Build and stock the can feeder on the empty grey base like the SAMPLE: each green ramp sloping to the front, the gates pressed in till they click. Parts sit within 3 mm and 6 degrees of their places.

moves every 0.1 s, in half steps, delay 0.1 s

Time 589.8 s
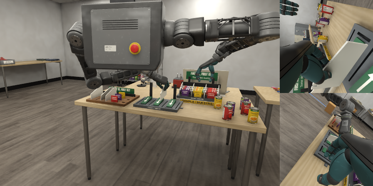C514 R602548536501600499406501535048t515515624i521579626m504579625r487579622e627479445 L548574584530575559409503541000t515460623i524447625m506447625r490457556e426548540

L603512461502500499500
L589514468
L565520476e554490497
L538530486e527486509
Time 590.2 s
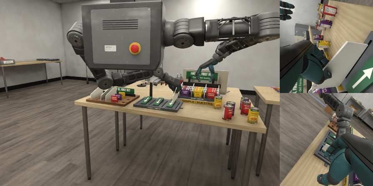C514 R602548536501600499406501535048t515515624i521579626m504579625r487579622e627479445 L568576576530574560409503541000t515460623i524447625m506447625r490457556e445548537

L516538495e506484517
L503534498e498488515
hold
hold
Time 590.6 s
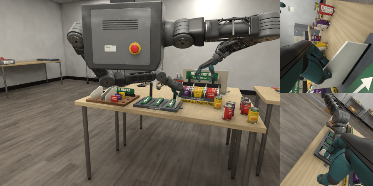C514 R602548536501600499406501535048t515515624i521579626m504579625r487579622e627479445 L571583575530574560409503541000t515460623i524447625m506447625r490457556e448545539

hold
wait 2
L498502501
Le498494508
L500508500
